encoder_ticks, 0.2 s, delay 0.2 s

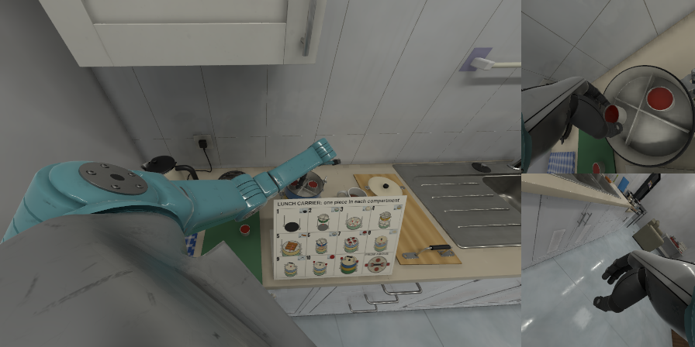R joints 18 67 -40 69 48 -31 44, 426 -607 111, -1 0 -100, 86 -50 0, 38, tips 15 20 124, 24 73 125, 7 73 125. L joints 43 11 -19 61 -10 -101 74, 535 329 166, -18 -7 -98, -30 -95 12, 21, tips 16 -21 124, 15 -72 125, 7 -43 67. Torso joints 475. Base. Head 46 45. Camera 82 59 722, 50 51 -70, 72 -70 0
2252,2814,1597,2832,2592,1692,2544,38,15,20,124,24,73,125,7,73,125,2539,2177,1829,2743,1931,901,2895,21,16,-21,124,15,-72,125,7,-43,67,475,0,0,2048,2568,2558

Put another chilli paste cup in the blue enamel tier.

2252,2814,1597,2832,2592,1693,2544,38,15,20,125,24,73,126,7,73,125,2529,2171,1829,2709,1927,944,2910,6,16,-26,123,16,-66,125,6,-43,68,475,0,0,2048,2567,2558
